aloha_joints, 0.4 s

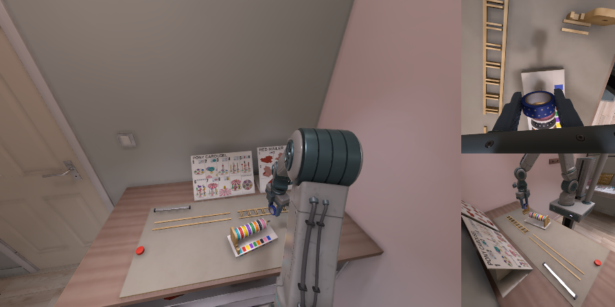R joints 20 19 -1 117 1 44 -124, 459 -154 153, 0 0 -100, -98 -21 0, 43. Torso joints 542. Base. Camera 12 133 739, 85 -16 -50, -18 -98 0
[0.357, 0.324, -0.017, 2.045, 0.014, 0.774, -2.169, 0.39, 0.542, 0.000, 0.000, 0.000]

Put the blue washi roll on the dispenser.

[0.376, 0.415, -0.015, 2.083, 0.012, 0.644, -2.187, 0.38, 0.542, 0.000, 0.000, 0.000]
